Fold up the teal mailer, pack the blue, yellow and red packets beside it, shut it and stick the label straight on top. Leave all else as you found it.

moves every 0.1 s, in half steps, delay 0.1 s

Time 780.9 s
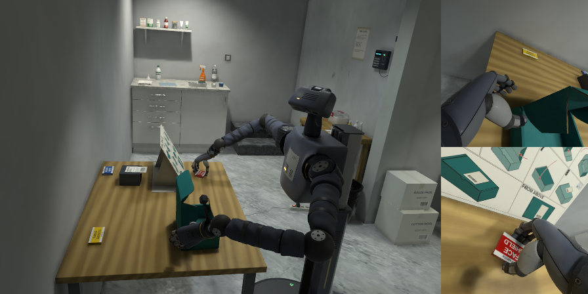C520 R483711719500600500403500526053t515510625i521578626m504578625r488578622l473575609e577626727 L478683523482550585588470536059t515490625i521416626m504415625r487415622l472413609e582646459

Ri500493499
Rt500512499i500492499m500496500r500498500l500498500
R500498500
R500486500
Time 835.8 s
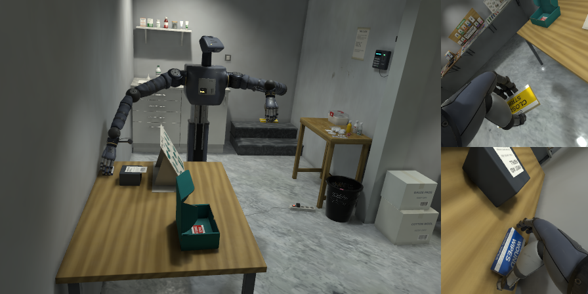C520 R349711707480598495522500402096t515481619i521613620m504613621r488613618l472610598e364616794 L581630757500600500494500600045t515487624i521427625m504427625r487427621l472430609e614597853

Rt500505502i500496502m500494502r500494502
Rt500506502i500496502m500494502r500494501
Rt500505502m500495501 Lt501487499r501501500
Ri500497501m500495500r500495500l500503498
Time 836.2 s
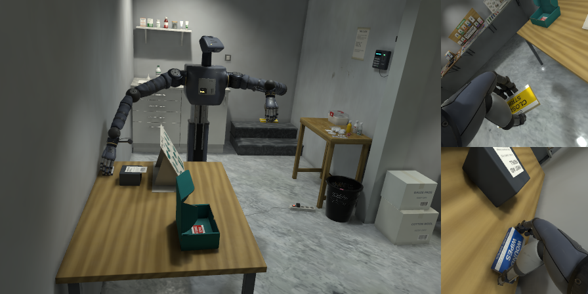C520 R349711707480598495522500402096t515488623i521606624m504606625r488605622l472603603e364616794 L581630757500600500494500600045t515487624i521427625m504427625r487427621l472430609e614597853

Rt500497499i500501500m500495500r500495500
Ri500502499m500495500r500495500
Rt500505501i500499500m500498500l500502499
Rt500513504i500495502
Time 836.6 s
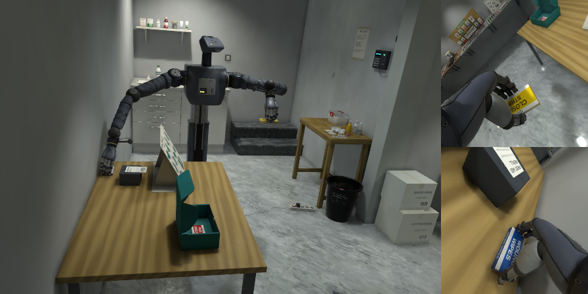C520 R349711707480598495522500402096t515487623i521606624m504601625r488599621l472605601e364616794 L581630757500600500494500600045t515487624i521427625m504427625r488427621l472430609e614597853

Rt500519505i500492503m500498501
Rt500516504m500496501r500497500l501498501
Rt500517503i500490502m500491500
Rt500516503
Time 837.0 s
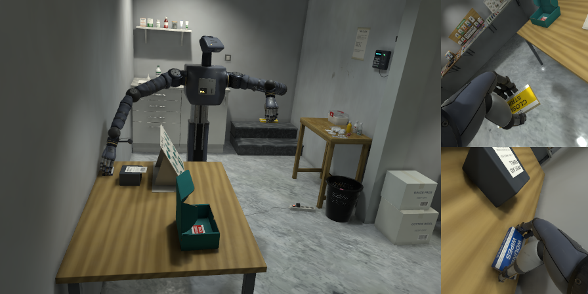C520 R349711707479598495522500402096t515491624i521604625m504602625r488598621l472606601e364616794 L581630757500600500494500600045t515487624i521427625m504427625r488427621l472430609e614597853

Rr500497500l500501499
Ri500493502m500494500
hold
hold
R498494499r500501500l500501500
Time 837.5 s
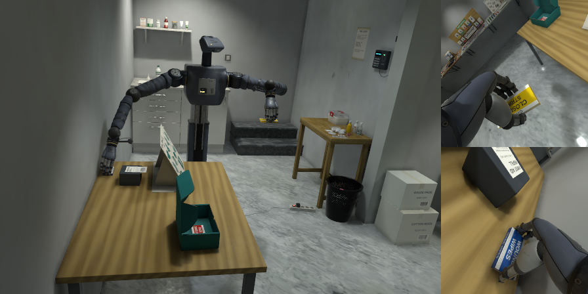C520 R349711707480598495522499402096t515491624i521602625m504600625r488594621l472606601e364616794 L581630757500600500494500600045t515487624i521427625m504427625r488427621l472430609e614597853

R498484499
R500472500
R500464500l500498501
R499452502
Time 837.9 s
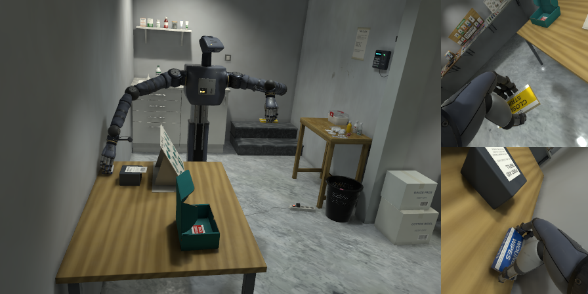C520 R349707707480598495522500402096t515491624i521602625m504600625r488594621l472607601e362613794 L581630757500600500494500600045t515487624i521427625m504427625r488427621l472430609e614597853

R501448503
R499464502l500501499
R500486500
hold
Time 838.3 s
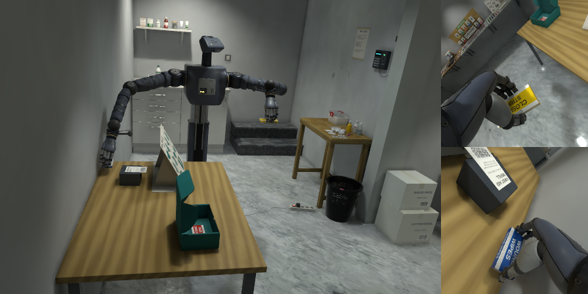C520 R349699707479598495522500402096t515491624i521602625m504600625r488594621l472605601e358605796 L581630757500600500494500600045t515487624i521427625m504427625r488427621l472430609e614597853

hold
hold
R520468522500490500500
R539436546500482500500
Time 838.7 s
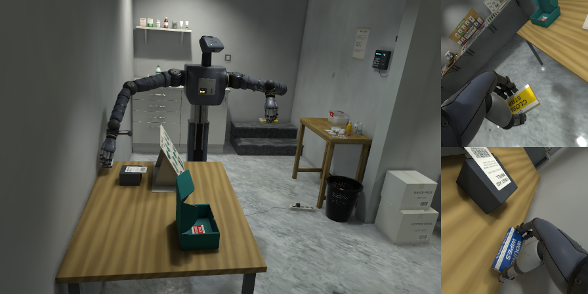C520 R349698707480598495522500403096t515491624i521602625m504600625r488594621l472606601e358605796 L581630757500600500494500600045t515487624i521427625m504427625r488427621l472430609e614597853

R550422556500478500500
R554424556500478500500
R559426552501478498500
R560428548501478498500
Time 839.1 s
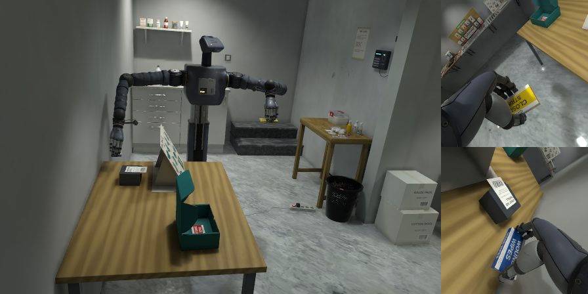C520 R360683718480598491537500407096t515491624i521602625m504600625r488594621l472606601e349595809 L581630757500600500494500600045t515487624i521427625m504427625r488427621l472430609e614597853

R562428545501478498500
R564428546502478501500
R568428543502478501500
R569430541501478498500
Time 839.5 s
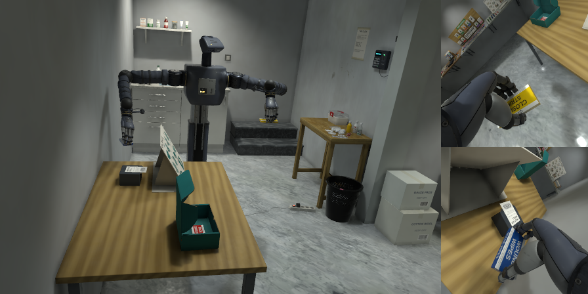C520 R373668728481598489552500414096t515491624i521602625m504600625r488595621l472606601e345592822 L581630757500600500494500600045t515487624i521427625m504427625r488427621l472430609e614597853

R570432539501478498500i499495502l500501500
R571434538500476500500
R572434534500478500500e497504514
R572434534501478498500m501492501r500498501l500498501e499504506
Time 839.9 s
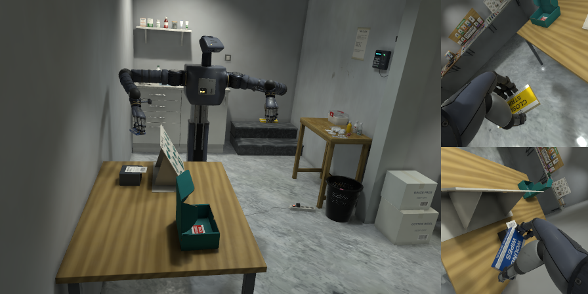C520 R388653736484598486565500424096t515491624i520603625m504601625r488595621l472607600e343590828 L581630757500600500494500600045t515487624i521427625m504427625r488427621l472430609e614597853

R576434531501478498500e500502496
R577436530503478499500e503498486
R579440531502478501500
R578440528500478500500i500493502l500502499
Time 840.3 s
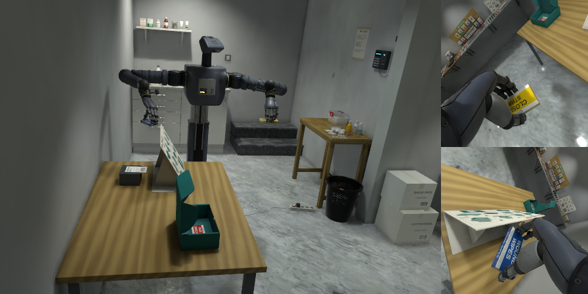C520 R404639742486598484577500436096t515492624i520603625m504601625r488594622l472605601e343591828 L581630757500600500494500600045t516487624i521427625m504427625r488427621l472430609e614597853

R579440526500478500500
R575444524501480498500
R549464515501488498500l500498501
R518488505
